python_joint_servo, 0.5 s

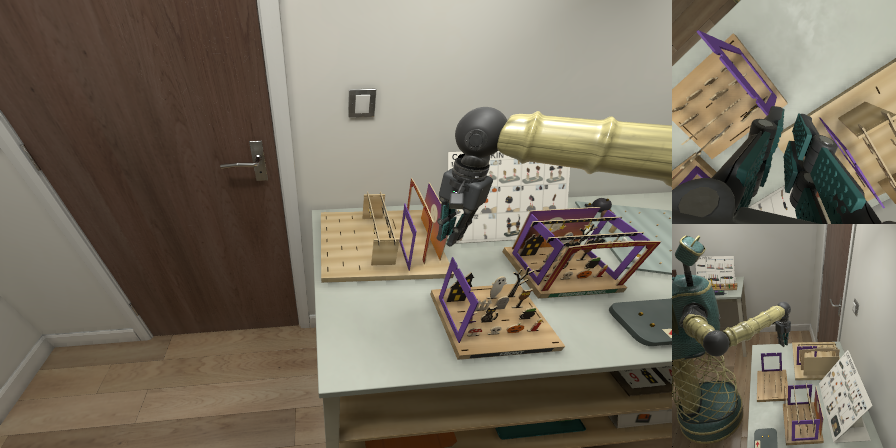R joints 133 66 53 120 -74 -85 -74, 607 -356 243, -1 0 -100, 85 53 -1, 13. Torso joints 612. Base. Camera 136 -15 673, 78 -13 -61, -16 -99 0
arm.servo_j([2.322, 1.153, 0.926, 2.090, -1.293, -1.491, -1.294])
arm.gripper.move(0.013)
torso.move(0.612)
base.move(0.000, 0.000, 0.000)

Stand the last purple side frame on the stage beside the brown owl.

arm.servo_j([2.308, 1.057, 0.893, 1.979, -1.263, -1.432, -0.580])
arm.gripper.move(0.024)
